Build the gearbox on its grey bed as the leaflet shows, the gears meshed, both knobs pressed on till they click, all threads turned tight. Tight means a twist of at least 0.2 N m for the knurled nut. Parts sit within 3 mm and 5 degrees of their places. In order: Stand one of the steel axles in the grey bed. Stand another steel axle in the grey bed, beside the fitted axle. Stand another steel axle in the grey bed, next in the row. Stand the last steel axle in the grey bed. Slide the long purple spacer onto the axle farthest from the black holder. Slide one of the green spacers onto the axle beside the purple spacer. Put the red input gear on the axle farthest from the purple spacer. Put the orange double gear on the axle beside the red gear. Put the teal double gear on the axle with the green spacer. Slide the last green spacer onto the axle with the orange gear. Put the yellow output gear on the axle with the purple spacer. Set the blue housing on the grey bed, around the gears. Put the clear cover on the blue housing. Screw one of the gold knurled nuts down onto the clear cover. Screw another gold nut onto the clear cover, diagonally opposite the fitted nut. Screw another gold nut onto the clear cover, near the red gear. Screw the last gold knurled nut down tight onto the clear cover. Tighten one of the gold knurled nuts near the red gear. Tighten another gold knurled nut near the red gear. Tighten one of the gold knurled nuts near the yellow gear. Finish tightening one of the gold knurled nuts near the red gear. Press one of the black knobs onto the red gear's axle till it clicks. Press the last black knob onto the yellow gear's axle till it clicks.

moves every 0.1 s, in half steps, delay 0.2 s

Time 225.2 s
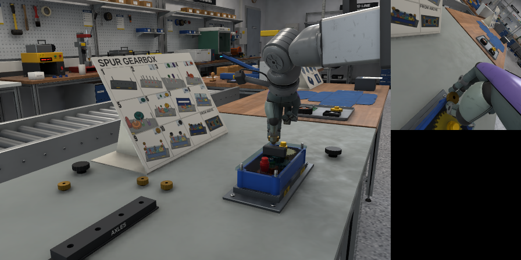C514 R545552437499600500537500593016t516532621i524562623m507563622r492529565l483531557e556499389

R503498500499608499500
R503498500499608499500
R504498498499608499500
R504498498497610500500
R504498498497592500500t507525489
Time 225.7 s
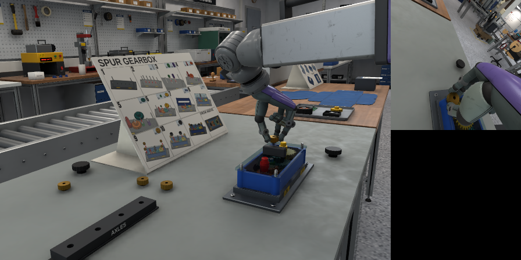C514 R545552438500600501598500519016t513532621i524561623m507563622r492529564l483531556e536499406

R503496497497550500500
Rt511525489i497489496m498487494
R503498494t513526489i498489497
R501498499500500500500
hold
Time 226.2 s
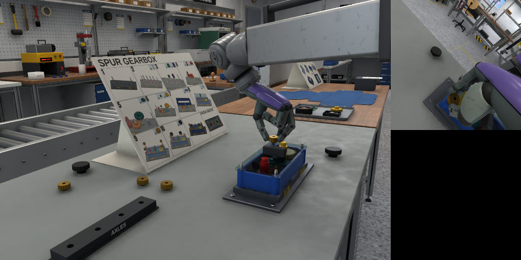C514 R545552438501600501595499467015t509531621i524560622m506563622r492529564l483531556e532500422

hold
Rt513526489
hold
R503496497499496501500t510518494i498493498m500492497r500500499
R503494497499484504500t502504499i499498500m500498500r500500499
R504494496499466504500t499500500i500501500m500501500r499500500
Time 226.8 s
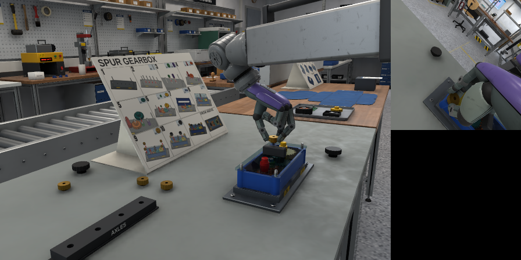C514 R545552438501600501595499468015t510531621i525559622m505563622r492529564l483531556e532500422

R504494496500434503500t499500500r499500500
R503496497500406500500t499500499i500501500m500502499r500500499
R501498499500394500500m500502500r500500499
R501498499501392501500t500498499i500503501m500504500
R501498499501394501500t502495500i500511501m500508501r500500503l500500506
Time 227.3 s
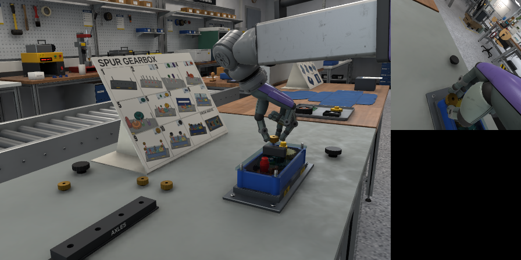C514 R546552437500600499597501523020t510528622i525561623m505565622r492528565l483531556e534499410

R501498499503406500500t504492500i498513500m501509501r500501506l500500505
R501496499504446501500t504496501i499508500m501506501l499500507
R501496499503480503500t503499500i499502499m501502500r499503506l500499506
R500498500501496501500i500499499m500499500r499502505l500501507
Rt501501500m500498499r499502504l500501506
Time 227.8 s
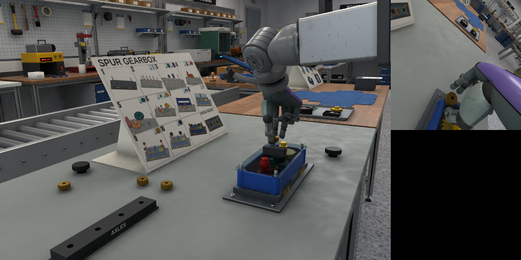C514 R546551437500600500558500582037t514522622i524573624m506574623r492529571l482531562e548499393

R501496499i500499500m500498500r500501503l500502505
R503486500r500500502l500501502
R496476499500498500500i499500500m501500500l500501502
R476468494500494500500i500501500m500501500r500499501
R452468487500488500500
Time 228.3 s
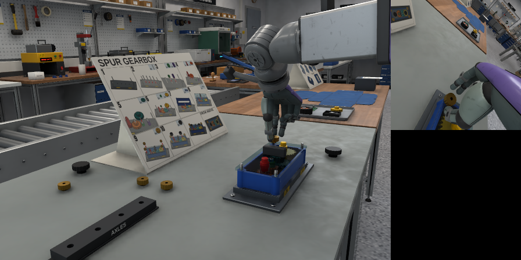C514 R545550437500600500557500582034t515523622i524572623m506572623r491532577l482532569e548498392

R426472479500480500500
R406478474500474500500
R397486475499470501500
R397490475499468501500
R399494473501468501500
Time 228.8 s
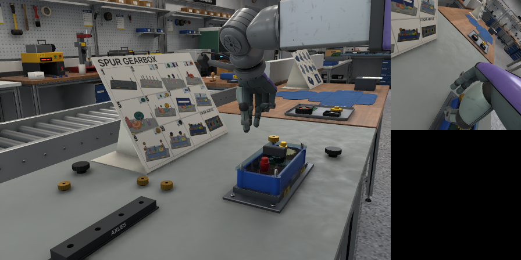C514 R527543433500600500542500591035t515523622i524573623m506573623r491531578l481532570e538492388

R397496475501466501500
R397498475500464503500
R400500474499462501500
R403502474499462501500
R402504476500462503500
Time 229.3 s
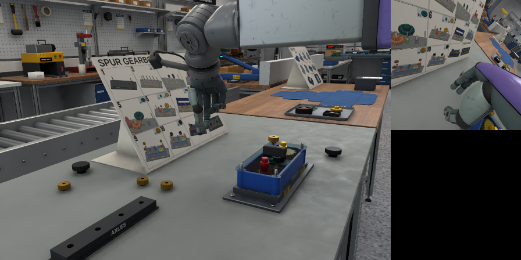C514 R499542426500600500512500599035t515523622i524573623m506573623r491531578l481532570e520491382

R402506476500464503500
R403506474500464503500
R403508474500462503500
R400510474500462503500
R400514477499466501500
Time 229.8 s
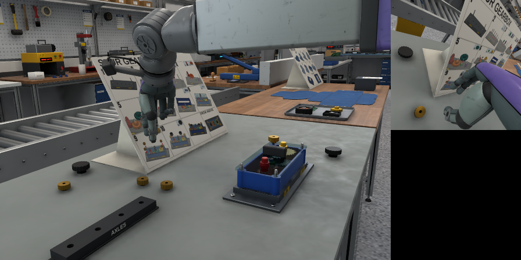C514 R472544419501600500478500598035t515523622i524573623m506573623r491531578l481532570e504492379

R402518476499466501500
R400522474500466503500
R405526476500470503500
R410532478500474503500
R426536482500478503500
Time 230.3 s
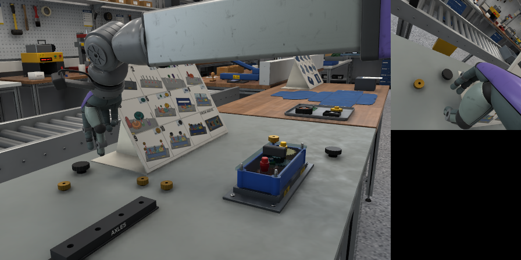C514 R444549412501600500448500586035t515523622i524573623m506573623r491531578l481532570e485496378

R452538487500484503500
R476532494500490500500
R493516499
hold
hold
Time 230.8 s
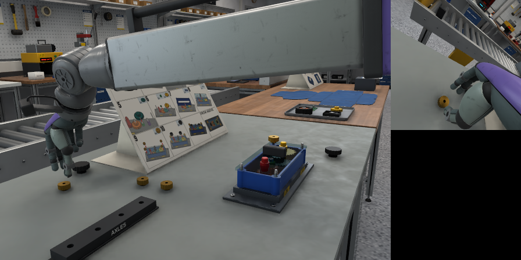C514 R429559408501600500436500577035t515523622i524573623m506573623r491531578l481532570e472505378

hold
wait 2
R504496501
hold
R503496503
hold
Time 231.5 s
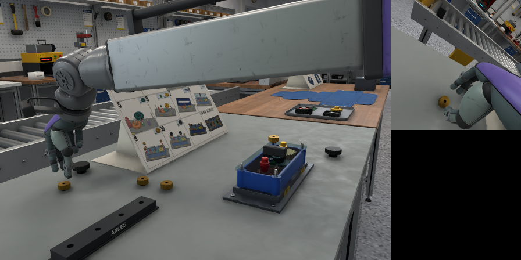C514 R429559409501600500436500577035t515523622i524573623m506573623r491531578l481532570e472505378

R503498500
hold
R501508499
R501524496500500503500
R501532496
R501528499i500499500m500499500
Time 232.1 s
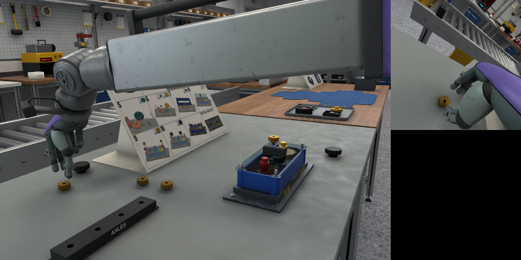C514 R429559409501600500436500577035t515523622i524573623m506573623r491531578l481532570e472506378

R503518500t500504500i500496500m500496500
R503510500i500495500m500495500
R503504500t500504500i500495500m500495500
Rt500504500i500495500m500495500
Ri500495500m500495500
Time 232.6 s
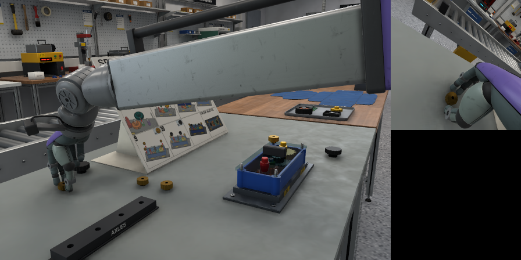C514 R429566408499600500436500577029t515525622i524570623m506569623r491531578l481532570e472512378

Rt500504500i500495499m500495500
Rt500504500i500494499m500495500
Rt500499500i500499500m500495500
Rt501504499i499499500m500499499r500500499l501500500
Rt501511496i499496499m500497498r500499497l501499498
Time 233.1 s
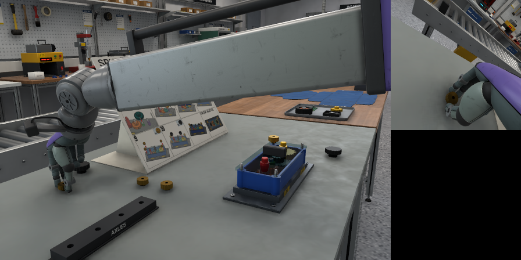C514 R429567408499600500436500577020t515529622i524563623m506563623r491531578l481532570e472512378

Rt501514496i499494499m500496498r500499496l502499496
Rt501511497i499495499m500496498r500499496
Ri499493498m500495498r500499496l502500496
R503488500r500499496l501500496
R503478500r500499496l501499496
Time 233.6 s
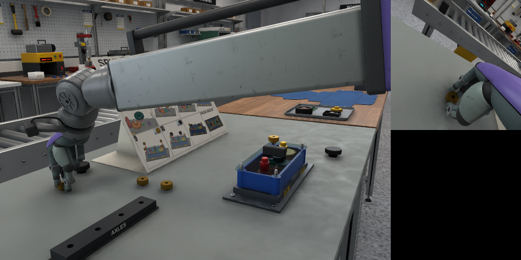C514 R429567408499600500436500577017t515531621i524564623m506562623r491530575l483531567e472512378

R503472500r500499496l501499496
R503474500r500499496l501500496
R501482499
Ri498494499r500499496l500500498
Rr500500496l500500498
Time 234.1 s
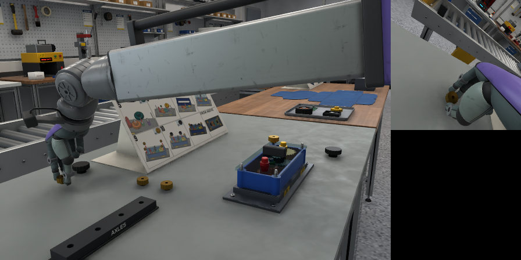C514 R429562408499600500436499577017t515530622i524563623m506562622r492529570l484530560e473509378

hold
hold
Rr500500497 B494501500
B481505500
B466508500
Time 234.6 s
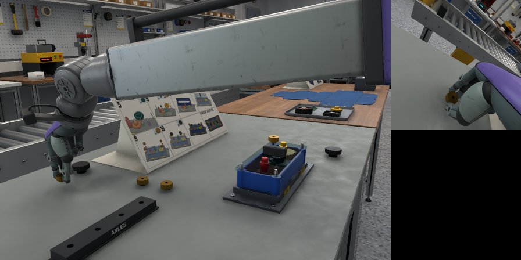C514 R429562408499600500436500577018t515530622i523564623m506562622r492528566l483531557e472508377

B456510500
B454511500
R503498503 B461510500
B474507500
B489503500
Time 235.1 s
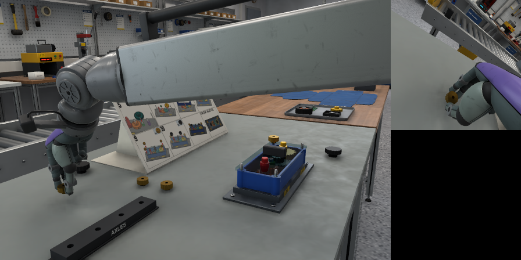C514 R437561391499600500436499577018t515530622i523564623m506562622r492528565l483531556e480508360

hold
hold
hold
hold
hold
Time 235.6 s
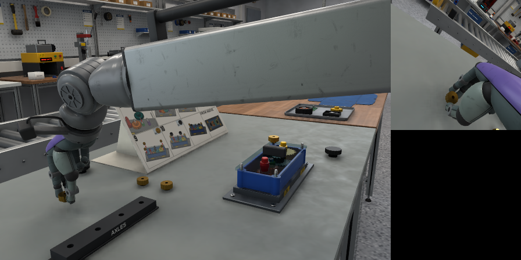C514 R439562386499600500436500577018t515530622i523564623m506562622r492528565l483531556e483508355

hold
R516474501500494500500
R533452501500486500500
R559444501500480500500
R581448502500474500500
